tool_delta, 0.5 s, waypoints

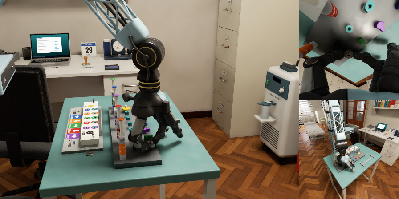R -1 441 817, 1 100 -1, 63 0 77, 24, tips 0 -26 158, 30 114 166, 0 21 159, -30 111 168. Camera 466, 0 34 94, 100 1 0

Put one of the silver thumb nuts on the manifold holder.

R499499479500500500485t500503499i500487508m500496498r500500500
